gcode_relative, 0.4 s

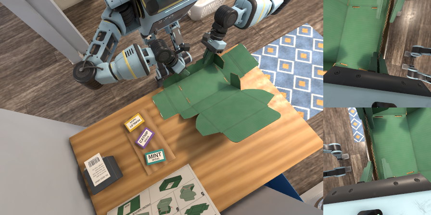R 411 -107 898, 25 47 -84, 96 0 29, 26. L 411 8 896, 25 -46 -85, -96 0 -29, 3. Base. Camera 704 -348 1581, -26 6 -96, 49 87 -8

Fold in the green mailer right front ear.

T1 G91 G1 X2.2 Y-61.6 Z-6.5 A4.9 B1.4 C1.4 S29.6
T2 G91 G1 X0.0 Y0.0 Z0.0 A0.0 B0.0 C0.0 S0.0
